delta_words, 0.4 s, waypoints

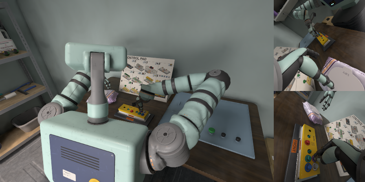R -24 525 652, 0 100 1, -34 -1 94, 0, tips 12 36 104, 18 42 106, 4 41 103. L -285 463 863, 0 100 0, -88 1 47, 81, tips 13 10 103, 18 -89 104, 3 -90 105. Base. Camera 1342, -5 52 85, 100 9 0

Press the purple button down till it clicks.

R right 1 up 3 near 1 tipaway 0 open 1t501507498i499494498m500500501 L down 1 away 1 tipaway 0 B500500500
